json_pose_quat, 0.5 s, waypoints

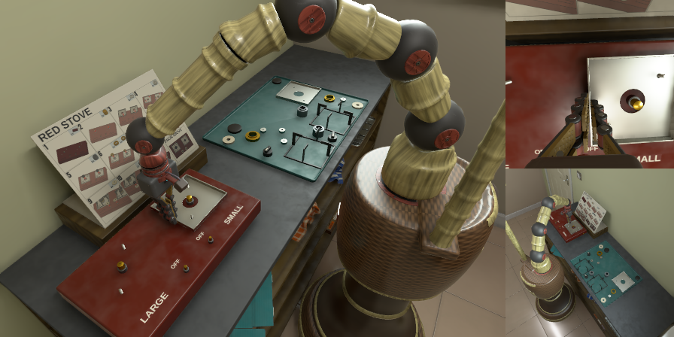R 647 264 96, -1 -3 -100, -24 -97 3, 2. Base. Camera 235 768 816, 24 -70 -67, -95 -31 -2
{"arm": {"position": [0.647, 0.264, 0.096], "rotation": [0.016, 0.993, -0.120, -0.002], "gripper": 0.002}, "base": [0.000, 0.000, 0.000]}

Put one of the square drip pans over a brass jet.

{"arm": {"position": [0.648, 0.263, 0.095], "rotation": [0.016, 0.993, -0.120, -0.001], "gripper": 0.017}}
